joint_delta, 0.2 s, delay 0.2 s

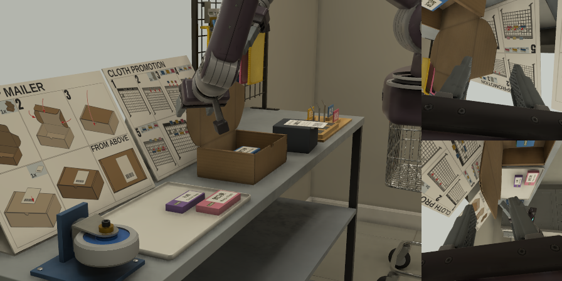R joints 4 32 13 80 -129 -58 53, 562 -72 311, 17 65 -74, -98 0 -22, 50. L joints 23 44 14 105 -81 -56 19, 541 192 187, 59 -64 -49, 74 67 0, 58. Torso joints 756. Base. Camera -54 1307 415, 43 -87 -23, -90 -44 0

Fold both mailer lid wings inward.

R490578477435461459577500 L499500500500501500500500 B500500500
